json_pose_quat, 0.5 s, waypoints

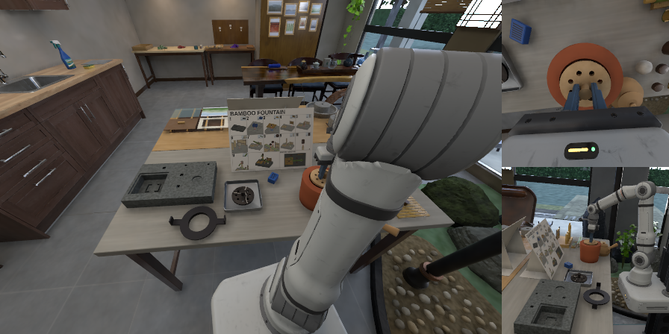R 355 -260 151, 0 0 -100, -24 -97 0, 21. Base. Camera 4 128 606, 71 -19 -68, -27 -96 0
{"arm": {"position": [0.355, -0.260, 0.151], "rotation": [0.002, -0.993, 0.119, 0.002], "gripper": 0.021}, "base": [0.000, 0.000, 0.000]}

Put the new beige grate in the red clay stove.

{"arm": {"position": [0.355, -0.260, 0.117], "rotation": [0.001, -0.993, 0.118, -0.002], "gripper": 0.000}, "base": [-0.001, 0.000, 0.000]}
